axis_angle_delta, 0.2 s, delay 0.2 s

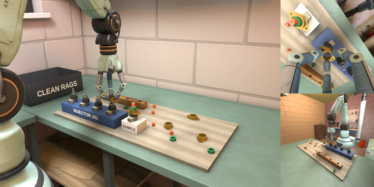R 348 131 125, 0 0 -100, -57 82 0, 25, tips 0 -21 146, 18 10 146, -17 9 146. Base. Camera -40 -561 398, 57 76 -33, 79 -61 -2

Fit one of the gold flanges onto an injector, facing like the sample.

position: 0.0 0.0 -1.0; gripper: 1.0; thumb: 0.0 0.3 -0.1; index: -0.4 -0.2 -0.1; middle: 0.3 -0.2 -0.1
base: 0.0 0.0 0.0
